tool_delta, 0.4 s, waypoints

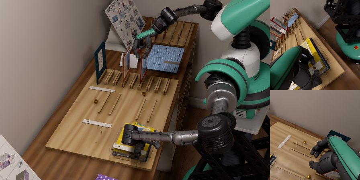R 33 845 1406, -10 94 -32, -96 0 27, 15, tips 15 32 124, 24 61 125, 7 62 126, -10 40 66, -21 39 60. L 25 1069 1003, -5 100 3, -36 1 -93, 9, tips 18 -29 108, 18 -62 108, 6 -45 63, -10 -43 56, -22 -41 51. Base. Camera 1923, 0 60 80, 100 0 0

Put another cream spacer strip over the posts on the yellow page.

R449539496500487500501t500500500i500500500m500500500r500500500l500500500 L500499507500504499491t499496498i501506498m500501501r500500500l501501501 B500500500
